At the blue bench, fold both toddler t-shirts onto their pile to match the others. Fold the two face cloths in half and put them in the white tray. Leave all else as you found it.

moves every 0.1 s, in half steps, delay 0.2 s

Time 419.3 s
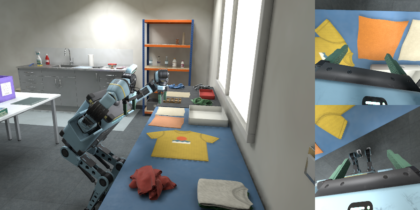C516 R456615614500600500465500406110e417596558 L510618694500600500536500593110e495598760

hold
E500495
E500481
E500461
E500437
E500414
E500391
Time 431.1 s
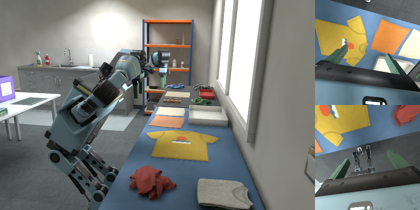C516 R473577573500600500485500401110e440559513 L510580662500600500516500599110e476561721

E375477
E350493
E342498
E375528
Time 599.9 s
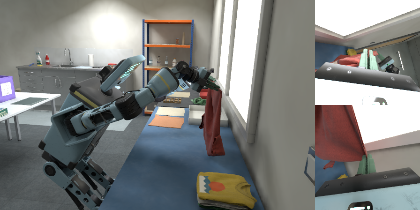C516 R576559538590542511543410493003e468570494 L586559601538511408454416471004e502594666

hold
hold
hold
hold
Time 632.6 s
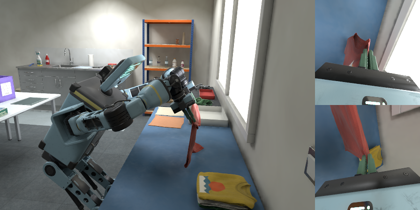C516 R544596518552585491584447486004e459576474 L559596609554584501584447486004e498582672

R461542507 L459540507e493512528
R461540507501500504500 L461540507499500504500
R461540507 L461540507499502504500
R461542507501500504500 L462542505
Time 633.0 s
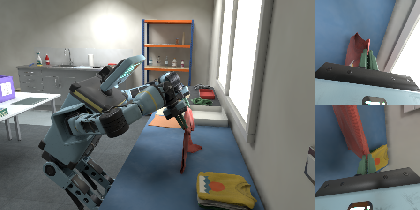C516 R534606520550586492585449486004e455580469 L549606610551586500585449486004e497586679

R461542507 L462542505498500502500
R460542505501500504500 L461542507499500504500
R463542507 L461542507499500504500
R463542507e488510488 L463542507499500504500
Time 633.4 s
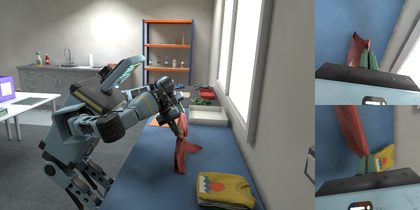C516 R525615521548587492586451486004e453584465 L540616612550587499586451485004e496590684

R463542507499500504500 L463542507499502504500
R460542505 L461540507498502502500
R461542507501500504500 L461542507498500502500
R461542507501500504500 L460542505499500504500
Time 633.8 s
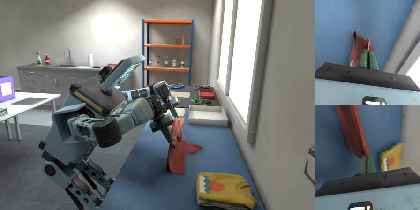C516 R516625523547588492587453486004e450587462 L531625613547588497587453485004e494595689

R463542507501500504500 L463542507497502505500
R463542507501500504500 L463542507497502505500e489516518
R463542507501500504500 L463542507499500504500e491510516
R463542507501500504500 L463542507499500504500e492518512
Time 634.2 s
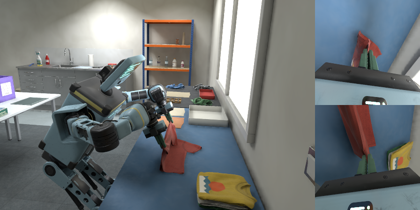C516 R508634524545589492588455485004e448591459 L523634615545589495588455485004e492600693

R460544505501500504500 L463544507499500504500e492522512
R463544507501500504500 L463544507499502504500
R465544506501500504500 L462544505499502504500
R465546506501500504500 L463544507499500504500
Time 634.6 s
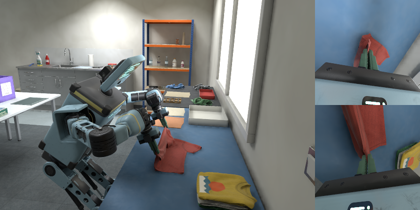C516 R499643525542590493589457485004e446596457 L514644616542590494589457485004e490604696

R465544506501500504500e498516498 L465544506499500504500
R464544504499500504500e497514496 L466546504501500506500
R466544504499500504500e500518500 L467544506501500506500
R474538505501500504500 L474536505
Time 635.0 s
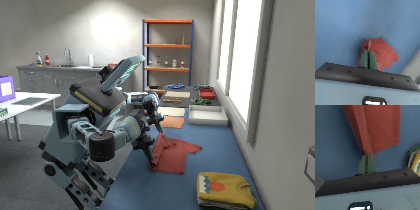C516 R492652527540591494590460485004e445600457 L507652618540591493590459485004e488609698

R482526503501500504500 L482524503500500502500
R490510502 L490512502
hold
R500500500
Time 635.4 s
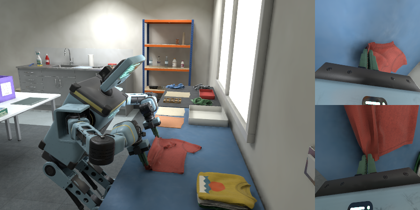C516 R485661528537593494591462485004e445604456 L500661619537593493591462484003e487613699

hold
hold
R500500500500500500514 L500500500500500500514
hold
R500498500 L500498500
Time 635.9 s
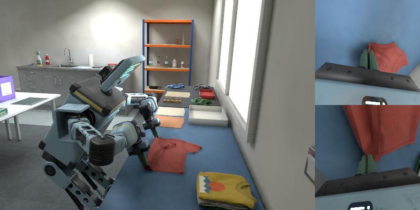C516 R485661528537593493591463485004e445604456 L500662619537593494591462484004e487613699

hold
hold
hold
hold
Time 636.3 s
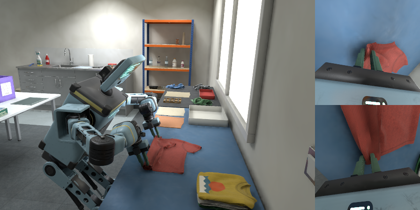C516 R485661528537593494591463485018e445604456 L500661619537593494591462484018e487613699

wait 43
R500500500500500500514 L500500500500500500514
R498498500 L498498500
R494496501500500502500 L494496501500500502500
R484494503502500510500 L484494503502500510500
R474494505503500518500 L472494505504500520500
R469492506504500522500 L469492506504500524500
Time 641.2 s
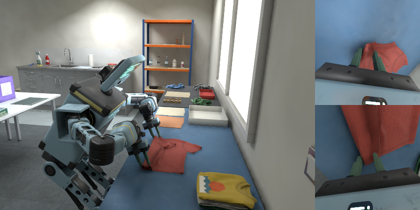C516 R484661528536593494592463485032e445604456 L499661619537593494592463484032e487613699

R470486505504500522500 L472486503504500522500
R478470504504500520500 L478472502503500518500
R488456502503500516503 L488456502501500514503e503468495
R506440501502500512500 L506440499500500512500
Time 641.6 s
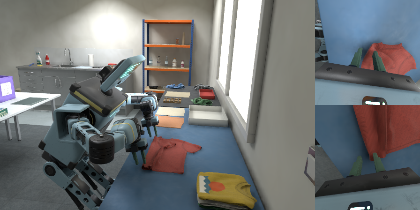C516 R478659529522597496596477484032e445602456 L493659620522598496596478483032e488611698

R526432497502500510500 L526430495502500510503
R551432491504500509500e510466510 L552432493502500510500
R571440487504500509505 L573440489502500510500
R585452485502500510500 L587454486502500510500
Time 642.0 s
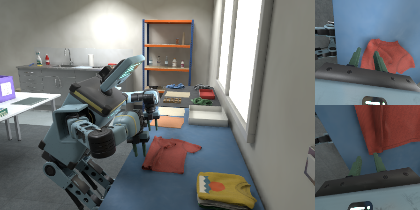C516 R478648529513599497598486484035e446596457 L493648620514599497598486483038e489604697

R595466485501500508500 L594466483502500510504
R600476482501500508500 L600478482501500508500
R602488482501500508504e542488543 L603488483503500506500e524480451
R602498482501500506500 L603496484503500504500e522482451
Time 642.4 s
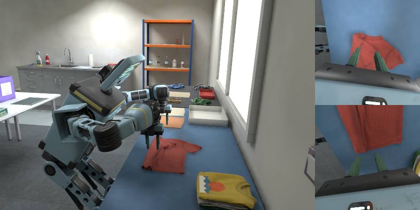C516 R497635526505600500598495483040e451591462 L512635617504600499598496483042e494599690

R598502482 L599502484500500502503e521490447
R585506485 L585506487
R567506488498500498500 L567508490
R537506493 L538508495
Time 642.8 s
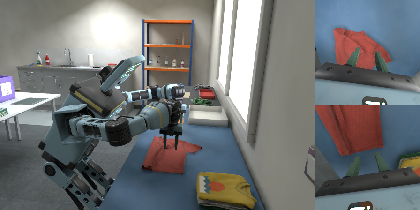C516 R517634523500600501599501483044e461590472 L532634613500600500599500483045e499596679

hold
hold
hold
R503514495 L513514479
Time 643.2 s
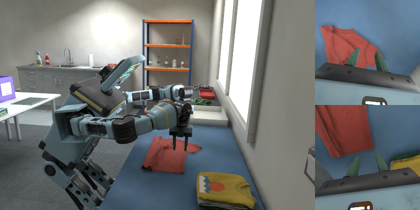C516 R529635521500600500599500484044e465590477 L544635611500600500598500483045e501596673

R505528493 L527528457
R508542488 L538540438
R508548488 L544548429
R508550488 L542550431
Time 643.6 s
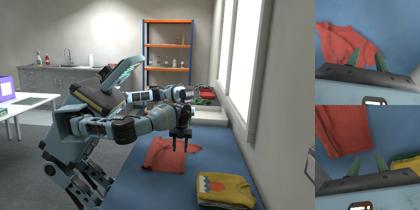C516 R529637520500600500599500483044e465592476 L546638607500600500599500483045e502598668

R506548491500500500497 L537548436
R504544491500500500497 L533544447
R505542493 L527542457
R503540495e500514498 L519540470
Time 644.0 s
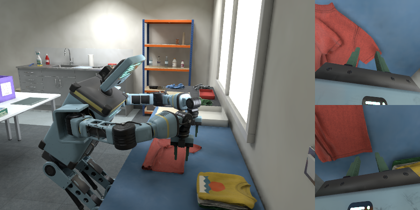C516 R530648518500600500599500484041e465597476 L555648592499600500599500483045e504602649

R502536498e500510500 L515536481e498512464
R502532498 L510534490e498510476
R502532500 L505532493e498510488
R500532500 L502532498
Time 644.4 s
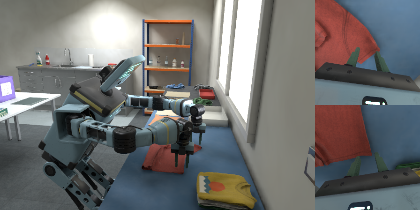C516 R531656517500600500599500484041e465601475 L560656585500600500599500483045e503605637

R500528500 L502526500
R498520500 L502518500500500500500
R498514500 L500512498
hold
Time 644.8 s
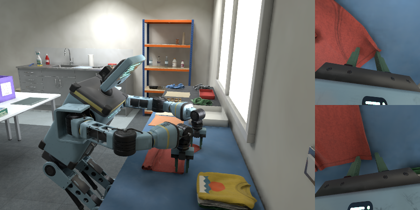C516 R531664516500600500599500484041e465604476 L561664584500600500599500483045e503608635

L500508500
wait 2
R500504500500500500496 L498508500500500500494
R498504500500500500491 L496508501500500500490
R498504500 L496508501
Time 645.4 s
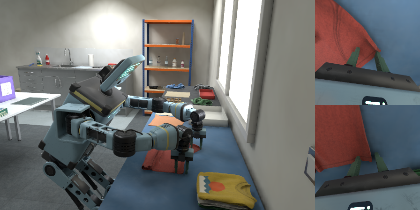C516 R531665517500600500599500484041e465605476 L561664584500600500599500483044e503608635

R498504500500500500493 L496508501500500502492
R494504501 L492508501
R494504501500500500496 L492508501500500500496
R494504501 L492508503
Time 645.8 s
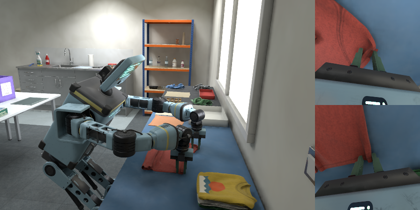C516 R531665517500600500599500484025e465605475 L560664584500600499599500483027e503608636

R496506501500500500495 L494508503500500502494
R494506501 L492508501
R494504501500500500495 L492508501502500502494
R494504501 L492508501
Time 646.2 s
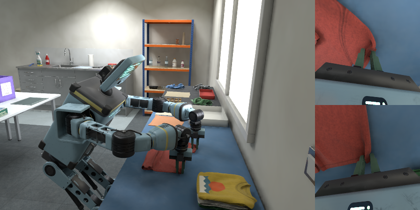C516 R529665517500600500599500484016e464605474 L559664584501600499598499483017e503609638

R496506501500500500494 L494508503500500500494
R494506501500500500494 L492508503500500500494
R492504499 L491508504
R492506499 L490508502
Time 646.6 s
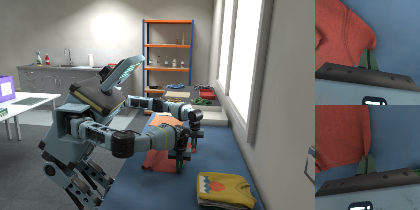C516 R528665517500600500599500483005e464605474 L557664584500600500598500483005e503609640

R494506501
hold
hold
hold
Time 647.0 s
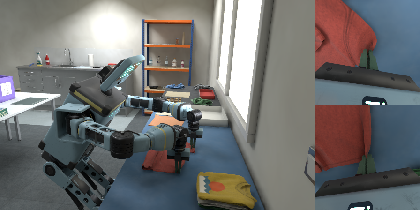C516 R527665517501600500599499483003e463605472 L556664585501600500598499483004e504609642

R498498500500500500500 L496496503
R498492500499500496500 L492484503500498498500
R498482500499500492500 L488470502499498494500
R496476501498500490500 L484460503499500494500
R494474501498500488500 L480458504499500494500
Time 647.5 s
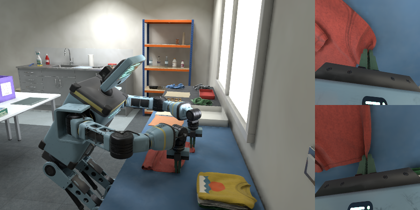C516 R526664517503600500599497483003e462605472 L555662585502600500599498484003e504608643

R494478503498500488500 L478462504499500494500
R492482501498500490500e485484484 L478466504499500494500
R492484501498500490500 L476470504499500492500
R490484502498500488500 L472472505499500492500e498482533
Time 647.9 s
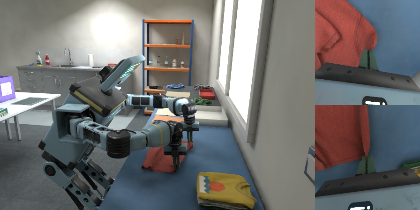C516 R525659518511599498598489483003e460603469 L550653586507600499598493483003e504605650

R488484502498500486500 L470472505498500490500
R486486502498500486500 L466474504498500490500
R484488503498500488500 L464478504498500490500
R482490503498500488500 L463480507498500490500
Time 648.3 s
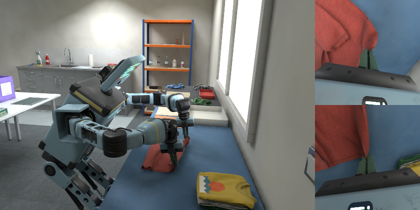C516 R523655518521598497596479484003e456600466 L544647587515599498598485484003e504601657

R482490503498500488500 L461484507498500490500
R484494503498500486500 L461488507498500490500
R484496501498500486500 L461494507498500490500
R484500501498500486500 L462500505498500488500
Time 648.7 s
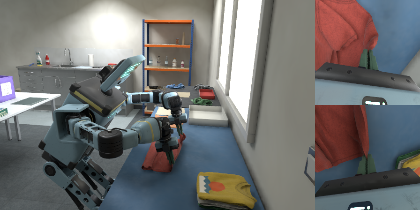C516 R519653519529596495594471484003e453599462 L537643588522598496596478484003e503600663

R484502503498500486500 L462506505498500488500e495494519
R484504503498500486500 L462514505498502488500e495500519
R486506502498500486500 L463518507498500486500
R488508502496500487500 L463522507498500486500
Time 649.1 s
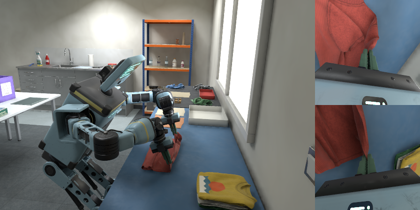C516 R516652519540591493590459485003e449600459 L527643590532595495593468484003e502599668

R488506502496500487500 L465522506498500488500
R490508500498500486500 L467522506498500488500
R492510499498500486500 L468524504498500490500
R494514501498500486500 L470526503498500490500
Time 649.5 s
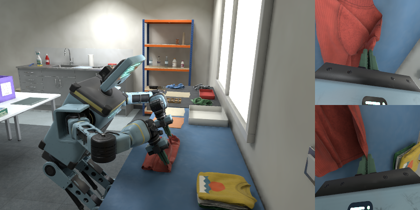C516 R513654520550586491585449486003e447602457 L519648591541591493590458485003e501602672

R496516501498500486500 L472528505500500490500
R498518500498500488500 L474532505500500490500
R498520500498500488500 L476534504499500492500
R498518500498500490500e498506498 L480528504499500494500
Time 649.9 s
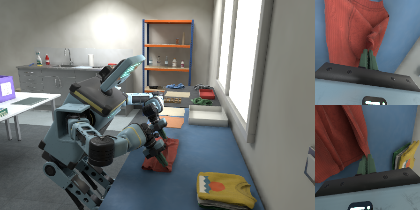C516 R511657520558581490579441487003e445605456 L513654592548587492586451485003e501605673

R500512500499500494500e497502496 L488518502499500496500
R500504500 L494510501
hold
L500500500
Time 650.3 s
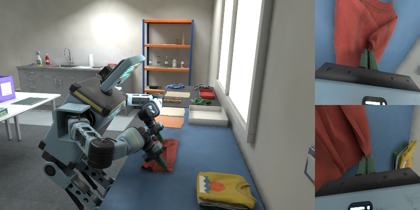C516 R511660520563577489576436487003e444607456 L509659593552585491584447486003e501609672

hold
R502500500500500500512 L500500500500500498512
R500498500 L500500498
R496496501500500500516 L497498494500500500521
R494494501 L495498495501500506500
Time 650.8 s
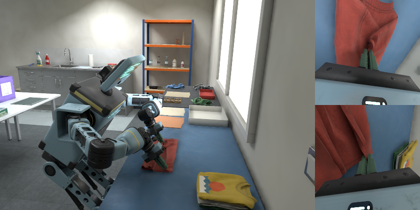C516 R511660520563577489576436487005e444607456 L509659593552585491584447486003e501610672

R492492501500500502500 L493496497502500512500e502488498
R484492503502500510500 L488498500504500520500
R476494504504500520500 L482502503505500528500
R470498505505500528500 L474506505506500531500
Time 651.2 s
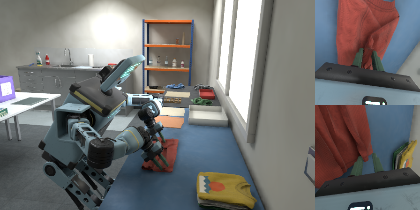C516 R510659520563577489576436487028e444606456 L508659592549587492586451485026e501609671

R469498506505500530503 L470506505504500532500
R469494508506500531500 L464506504504500532500
R471486507506500531505 L458504505506500531500
R472470505505500530500 L457502508505500530500
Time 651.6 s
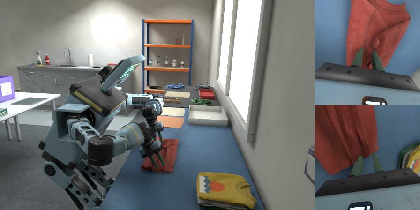C516 R504658521548588492586452485028e444603456 L503660593528596495594471484026e501609672

R474456505505500526508 L455500508505500526503
R476448504507508519500e501464504 L461492507504500520503
R478446500508520513504e496466501 L469478506502500514503
R477446496508528509500 L483456509501508508500
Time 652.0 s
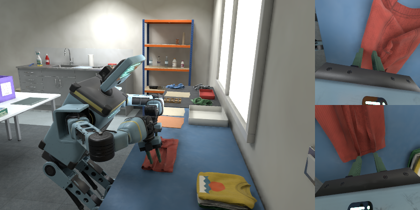C516 R499653522529595495594470484036e445599457 L494660594509600498598491483026e501610671

R475452496507532505500 L504434513500520502504
R479458498507532503500 L528422519500526500500e496450521
R481464497507532503500 L549420524500530500504
R487472496507532503500 L563426525500532500500
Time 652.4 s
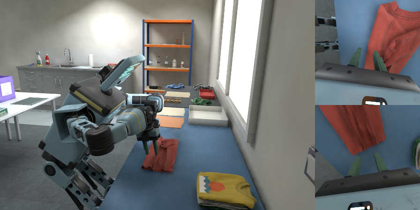C516 R493641522520598497592480468040e444593456 L489653596500600500598500479036e501606672

R491482497506530501503 L567438522500532500500e491450516
R496490499504522499500 L552458517500522500500e492458512
L524480508500510500500e496480503
Le500496498
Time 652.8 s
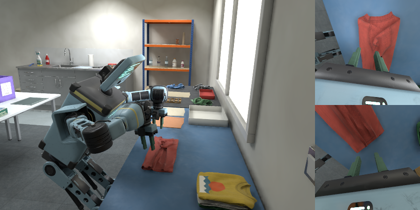C516 R490634521517598497580484443041e442590455 L502635602500600500589500454040e499595677

R500502500500500502500
hold
hold
L517514491500500500493
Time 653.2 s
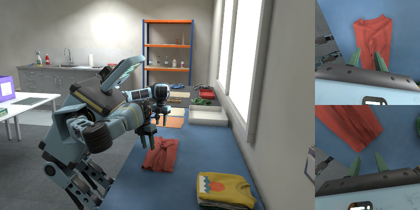C516 R489633521517598497578485439043e442590455 L505632603500600500587500450040e499593678

L533528482500500500481
R500500500 L546540473
L552548470502500500489
L544550472
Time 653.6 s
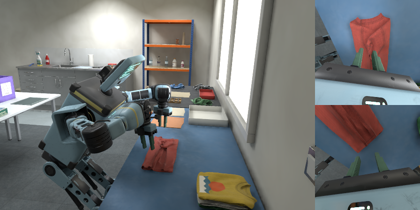C516 R489634521517599497578485439043e442590456 L509635601500600500587500450021e499595676

L532550476
L521552482
L512556486498500498496e503522491
L506554489
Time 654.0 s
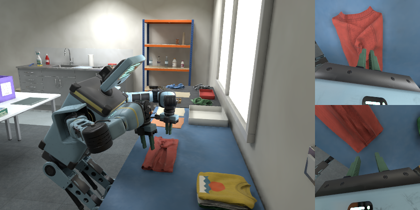C516 R489633521517599497578485439043e442590456 L518646595499600501587501450010e502600669

L503550491500500500495
L501538494
L497524496
L490512500
